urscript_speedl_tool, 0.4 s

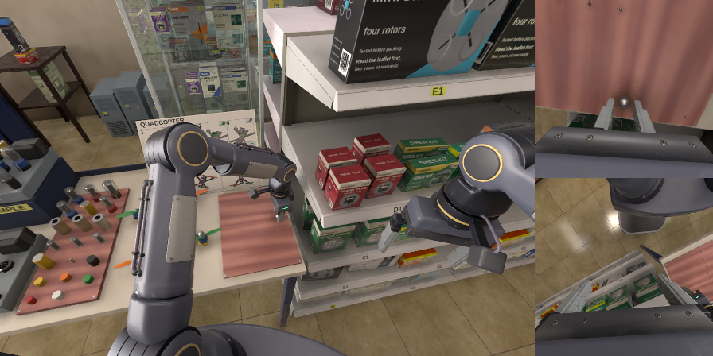R 275 397 199, 0 100 0, -97 0 23, 110. L 39 676 481, 0 100 0, -26 0 97, 31. Base. Camera 702, 0 72 70, 100 0 0

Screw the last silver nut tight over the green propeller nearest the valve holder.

speedl(in_tool([0.000, 0.000, 0.000, 0.00, 0.00, 0.00]), a=5) # right
rq_move(0) # right
speedl(in_tool([-0.002, -0.001, 0.020, 0.00, 0.00, -0.01]), a=5) # left
rq_move(255) # left
set_base([0.000, 0.000, 0.000])
